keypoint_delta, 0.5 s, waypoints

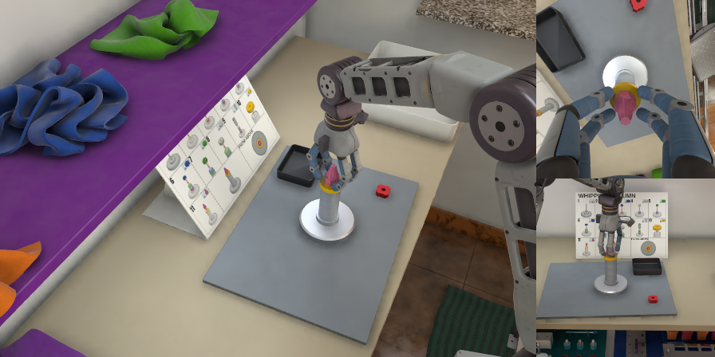R 140 803 814, 0 100 -1, 70 -1 -71, 31, tips 18 -24 147, 18 24 147, -18 24 147, -18 -24 147. Base. Camera 1821, 0 71 71, 100 1 0

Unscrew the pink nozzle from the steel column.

R500502500515500484485500516t500510499i500488499m500488499r500512499 B500500500
